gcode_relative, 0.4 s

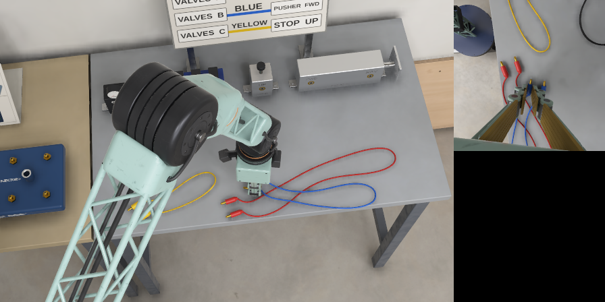R 557 -472 878, 0 0 -100, 97 -22 0, 13. Camera -58 -397 2426, 43 -1 -90, -11 -99 -4

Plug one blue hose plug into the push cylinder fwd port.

G91 G1 X1.3 Y-1.4 Z11.0 A0.0 B0.0 C0.0 S0.4
